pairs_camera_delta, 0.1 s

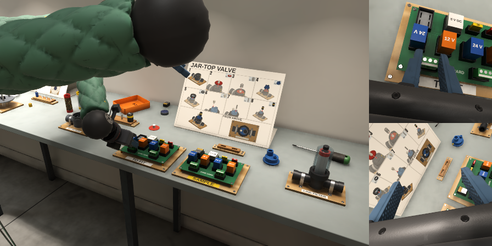R -4 -182 952, 75 53 40, 15 44 -88, 90. L -193 73 1020, 32 33 89, 89 20 -40, 25. Base. Camera 577, 1 -90 -44

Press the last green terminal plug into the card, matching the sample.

R: position x=+1 y=+0 z=+0 rotation rx=+0.0 ry=+0.0 rz=+0.1 | L: position x=+2 y=+14 z=+10 rotation rx=-0.7 ry=-0.1 rz=+0.3 grip=-25 | base forward=+0 left=+0 turn_left=+0.0
